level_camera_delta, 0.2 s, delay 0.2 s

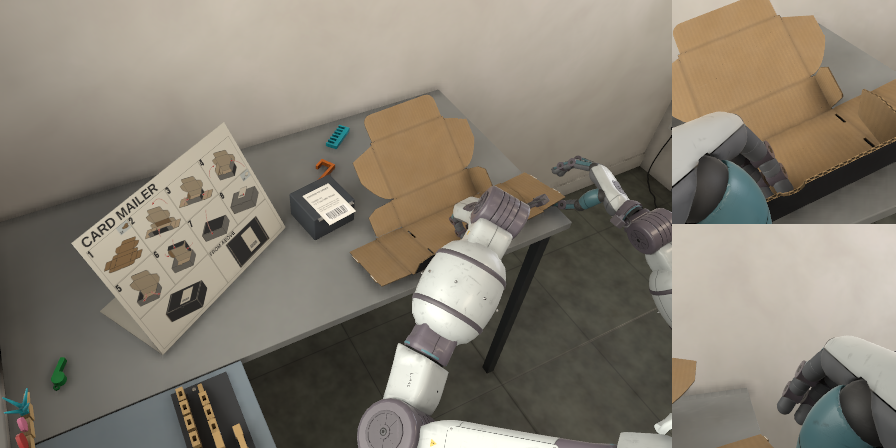R 563 1034 1044, -65 58 48, 14 -53 84, 60, tips 22 17 153, 30 98 155, 6 98 154. L 325 1020 852, 25 97 3, 46 -9 -88, 40, tips 21 -28 153, 30 -88 155, 6 -88 155. Base. Camera 1081, 0 75 66, 100 0 0

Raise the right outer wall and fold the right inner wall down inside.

R500500500500500500501t500500500i500500500 L505503514481500492506t500502500i500498499m500497500 B500500500
